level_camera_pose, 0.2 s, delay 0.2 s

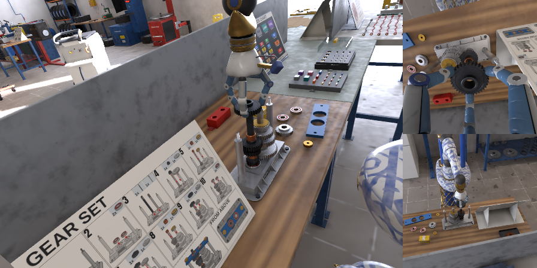R 72 306 586, 0 100 1, -97 0 -23, 62, tips 0 -40 146, 34 19 146, -33 19 146. Base. Camera 555, -9 54 84, 99 17 0
R518576397500600501403500477062t500500500i500500500m500500500 B500500500

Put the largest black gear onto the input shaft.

R518580396500600500403500477047t500522493i474482490m526484489
